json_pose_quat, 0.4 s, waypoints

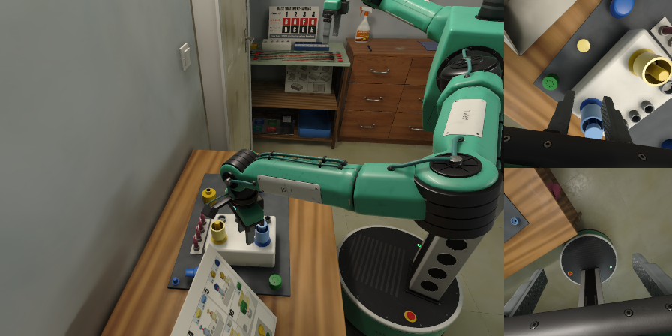R 494 -79 475, 0 0 -100, 0 -100 0, 110. L 457 631 167, 0 -1 -100, 84 -55 0, 35. Base. Camera 197 1049 764, 39 -68 -62, -88 -48 -2
{"right": {"position": [0.494, -0.079, 0.475], "rotation": [0.001, 1.000, 0.000, -0.001], "gripper": 0.110}, "left": {"position": [0.457, 0.631, 0.167], "rotation": [0.003, 0.880, 0.474, -0.004], "gripper": 0.035}, "base": [0.000, 0.000, 0.000]}

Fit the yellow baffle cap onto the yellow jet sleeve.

{"right": {"position": [0.494, -0.080, 0.475], "rotation": [0.001, 1.000, 0.000, 0.000]}, "left": {"position": [0.466, 0.670, 0.114], "rotation": [0.001, 0.737, 0.676, -0.003]}, "base": [0.000, 0.000, -0.001]}
